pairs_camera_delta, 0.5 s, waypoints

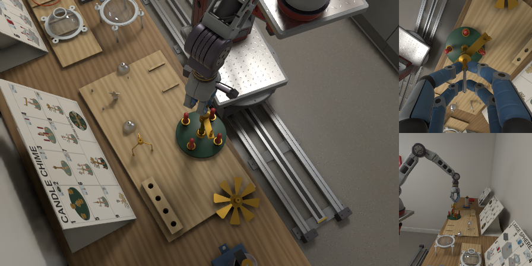R 2 -79 1053, -6 40 91, -47 79 -38, 4, tips 18 -11 146, 18 9 146, -18 6 146, -18 -4 146. Base. Camera 1143, 7 -39 -92

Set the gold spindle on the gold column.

position x=+16 y=-7 z=+4 rotation rx=-4.5 ry=+25.4 rz=+58.4 grip=-4 thumb thumb_x=+0 thumb_y=+16 thumb_z=-8 index index_x=+0 index_y=-23 index_z=-11 middle middle_x=+0 middle_y=-21 middle_z=-12 ring ring_x=+0 ring_y=+22 ring_z=-13 | base forward=+0 left=+0 turn_left=+0.0
